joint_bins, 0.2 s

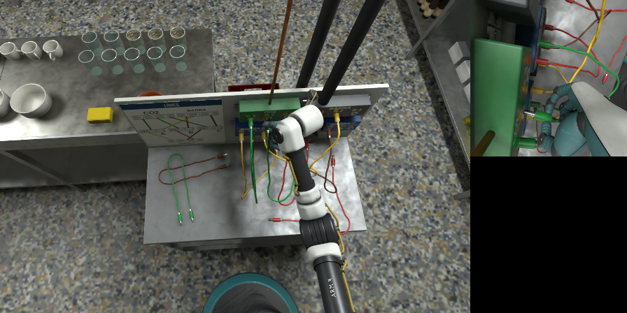R joints 50 30 76 36 -109 146, 604 -429 1132, 74 41 -54, -44 -31 -84, 3, tips 19 34 106, 23 58 109, 7 45 62, -11 43 55, -22 42 51. Torso joints 444. Base. Camera 301 -110 2003, 30 -20 -93, -56 -83 -1

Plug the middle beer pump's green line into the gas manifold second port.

130 128 124 126 129 126 0 128 128 128 128 128 128 128 128 128 128 128 128 128 128 128 128 128 128 128
